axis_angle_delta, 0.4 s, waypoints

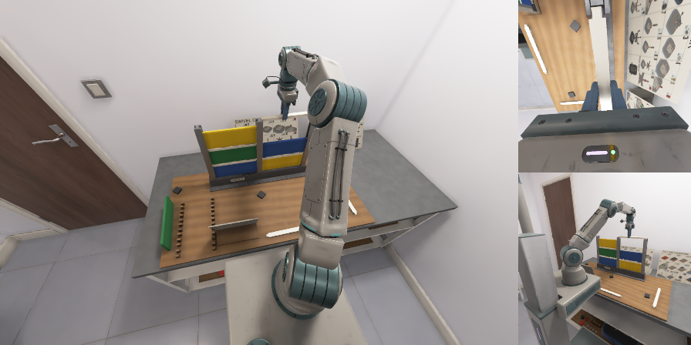R 670 -115 432, 0 0 -100, 100 1 0, 19. Base. Head -11 49. Camera 0 135 855, 64 -13 -76, -20 -98 0

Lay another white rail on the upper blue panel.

position: 0.0 0.0 -7.2; rotation: -0.24 -0.96 -0.15 0.1; gripper: 0.0
base: 0.0 0.0 0.0
head: 0.1 0.0
